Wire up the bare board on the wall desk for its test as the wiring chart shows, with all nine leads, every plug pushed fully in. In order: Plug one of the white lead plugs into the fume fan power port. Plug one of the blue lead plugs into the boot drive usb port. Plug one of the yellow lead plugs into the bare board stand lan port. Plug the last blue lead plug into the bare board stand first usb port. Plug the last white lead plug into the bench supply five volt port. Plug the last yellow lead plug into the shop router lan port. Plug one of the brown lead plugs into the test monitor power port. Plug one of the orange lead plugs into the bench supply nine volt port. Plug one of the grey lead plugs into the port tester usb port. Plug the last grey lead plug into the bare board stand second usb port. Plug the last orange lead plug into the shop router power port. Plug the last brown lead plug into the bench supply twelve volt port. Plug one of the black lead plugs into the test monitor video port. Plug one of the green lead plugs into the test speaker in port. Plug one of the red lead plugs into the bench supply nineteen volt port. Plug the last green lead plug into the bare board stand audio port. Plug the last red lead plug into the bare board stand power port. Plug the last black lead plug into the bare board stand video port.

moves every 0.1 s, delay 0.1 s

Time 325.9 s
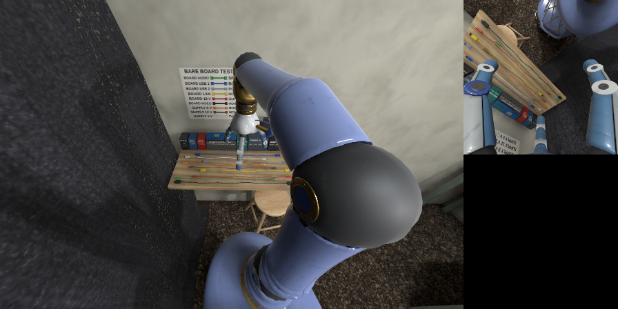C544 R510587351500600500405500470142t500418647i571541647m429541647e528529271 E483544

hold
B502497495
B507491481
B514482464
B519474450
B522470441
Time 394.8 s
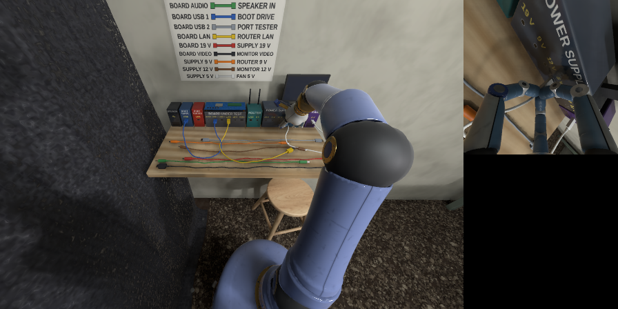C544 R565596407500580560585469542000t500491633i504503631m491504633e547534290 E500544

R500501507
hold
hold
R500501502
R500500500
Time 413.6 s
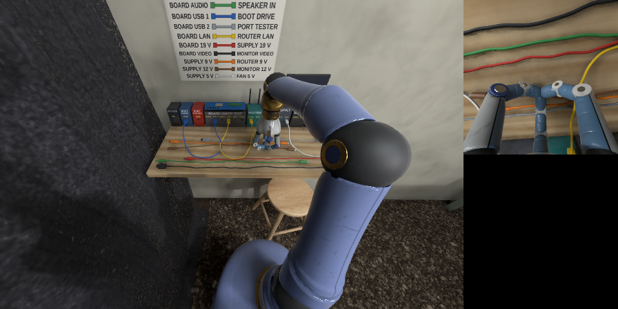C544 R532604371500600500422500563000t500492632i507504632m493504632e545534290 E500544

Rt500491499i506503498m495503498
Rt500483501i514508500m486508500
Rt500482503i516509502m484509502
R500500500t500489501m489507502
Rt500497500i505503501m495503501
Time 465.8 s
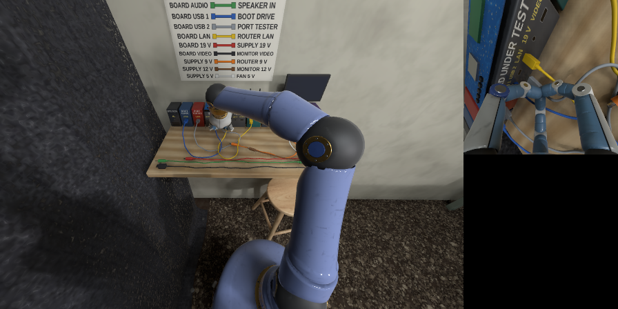C544 R489596401498581559494559419000t500494631i508504633m492504633e540539300 E500544

R500500501
R500500505502499505500
R500500509504498509500
R501500507503498507500
hold
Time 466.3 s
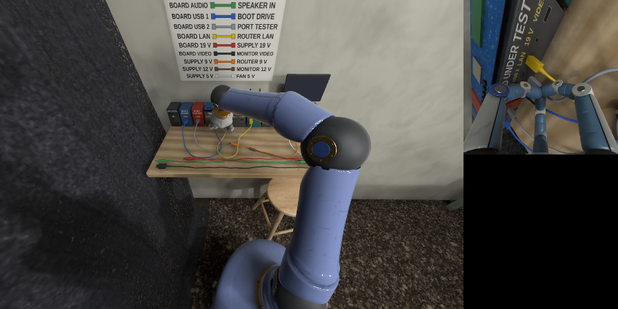C544 R489596403490578562490561421000t500494631i508504633m492504633e543538299 E500544

hold
hold
hold
hold
hold
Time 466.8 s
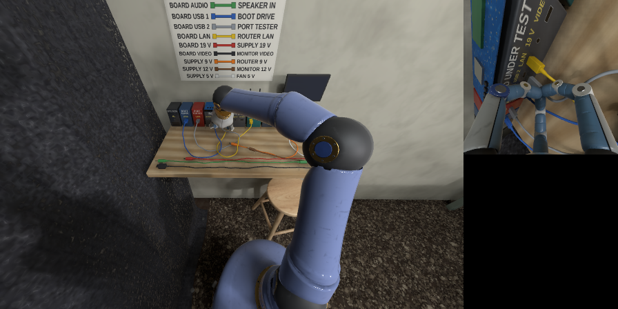C544 R489596404489578562490561421000t500494631i508504633m492504633e543538299 E500544

hold
hold
hold
hold
hold
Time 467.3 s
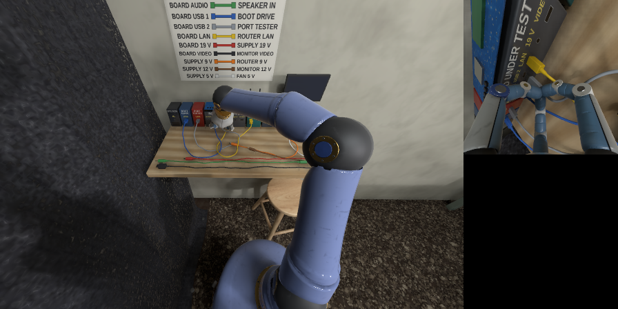C544 R489596404489578562490561421000t500494631i508504633m492504633e543538299 E500544

hold
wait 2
R500499501
R499499502
R499500503
R500500504500499500500
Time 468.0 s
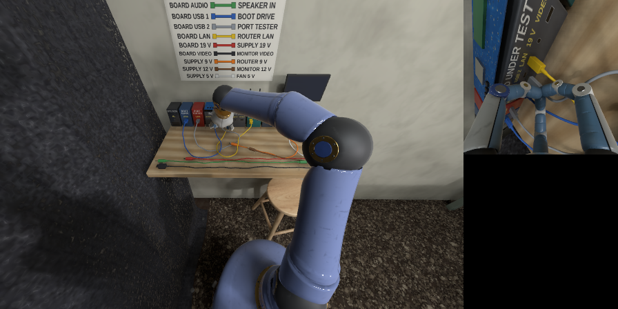C544 R488596404489578562490561421000t500494631i508504633m492504633e543539300 E500544

R501500505
R501500507
R500500508i484492487m516492487
R501500508
R502500510
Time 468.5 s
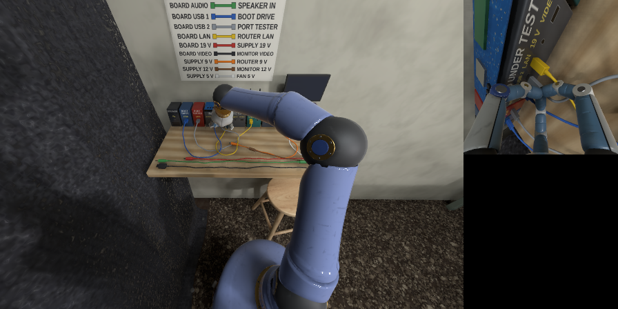C544 R488596406489578561491561421000t500495630i508505633m492505633e543540302 E500544

R502501511t500507495
R502501510
Ri484488487m516489487
hold
hold
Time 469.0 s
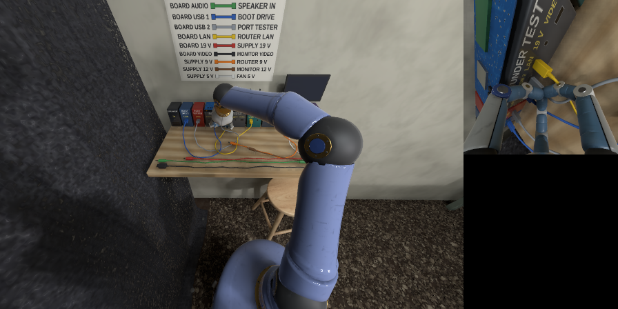C544 R488596408489578561491560421000t500497630i508507633m492507633e543541304 E500544

R503500506
R503499504t500506495
Rm516489486
R502499505
R502499507
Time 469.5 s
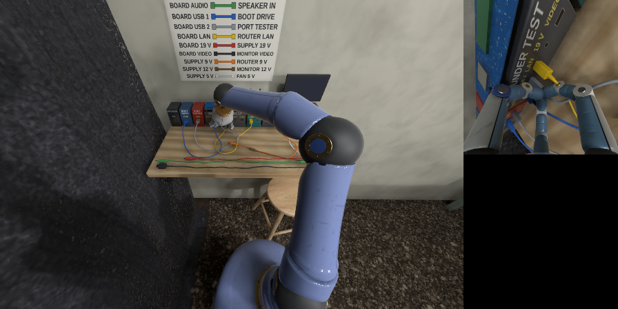C544 R488596408489578561491561421000t500496630i507507634m492506634e543541303 E500544

R503500508
hold
hold
R502499506
hold
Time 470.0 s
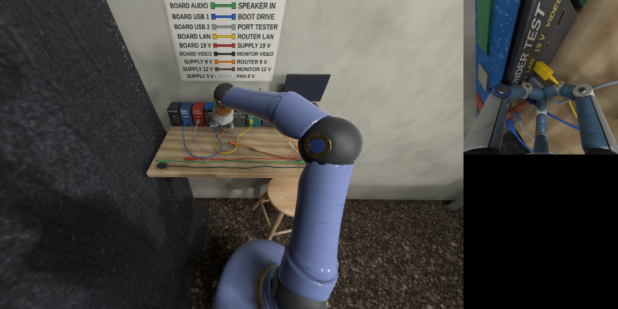C544 R488596408489578561491560421000t500496630i507507634m492507634e543541304 E500544

R502499506
hold
hold
R501499503
R500500499
R500500498t500503497i489491490m512492490
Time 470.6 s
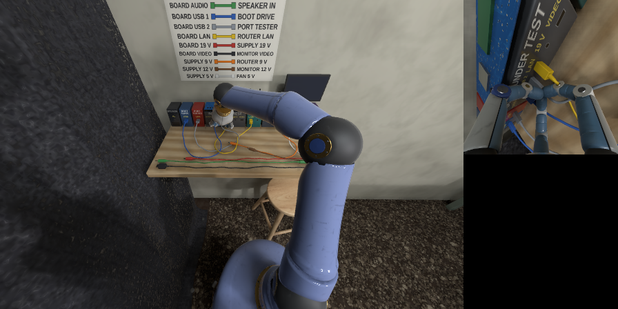C544 R488596408489578561491561421000t500496630i507507634m492506634e543541303 E500544

R500498498t500496500i498497496m503497496
R500492496t500492502i504501499m497502499
R500485493500500500500t500492502i505502499m496503499
R501477488499502501500i505501500m496503500
R502473484497505503500
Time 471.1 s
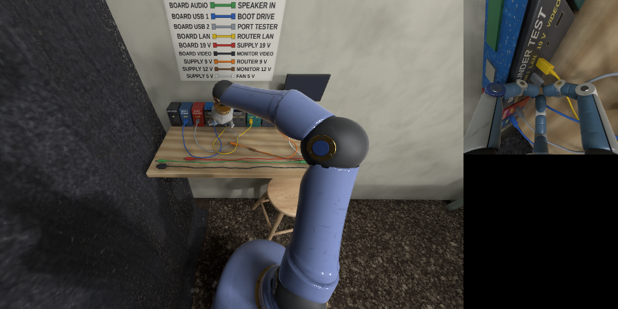C544 R488592405489578562490561421009t500487632i511507632m489506632e543539300 E500544

R505478482494512508500t500497500i503501500m497502500
R508486482491519513500m498501500
R510491483488525515500i501501500
R510493484487527516500
R510496486488528515500
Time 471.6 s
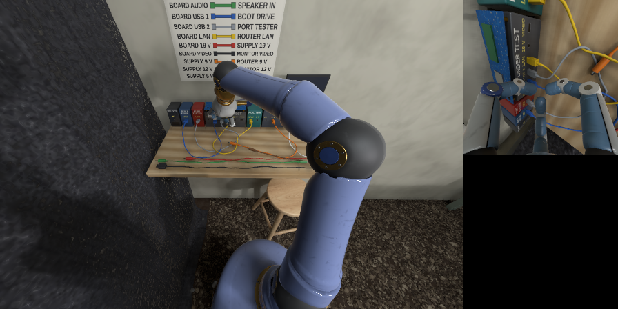C544 R492582394491585551449540424016t500484632i514508632m486508633e542535293 E500544

R511497487488529514500
R510498489488530513500
R510499490488530512500
R511500491488530511500e501504509
R511500491488530510500
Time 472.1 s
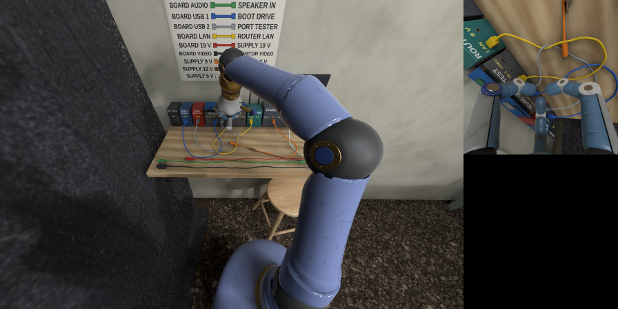C544 R497581388493592538412512455017t500484632i514508632m486508633e541536293 E500544

R511500491489531509500
R510500491489531507500
R510500492489531506500
R510500492490532506500
R510501491490532505500
